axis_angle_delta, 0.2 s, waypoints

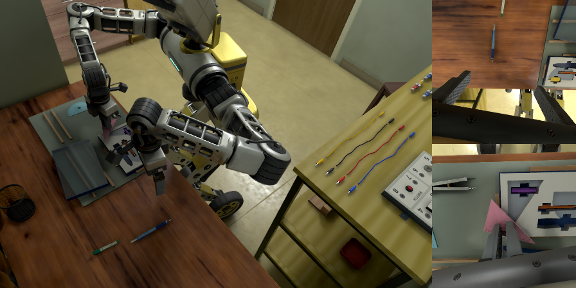R 367 -23 737, 0 0 -100, -40 92 0, 9. L 325 345 904, 0 0 -100, 0 -100 0, 110. Base. Camera 444 792 1586, -36 -53 -77, -88 47 9

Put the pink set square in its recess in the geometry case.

right position: -1.0 0.5 0.0; rotation: 0.00 0.00 -1.00 17.9; gripper: 0.6
left position: 0.0 0.0 0.0
base: 0.0 0.0 0.0
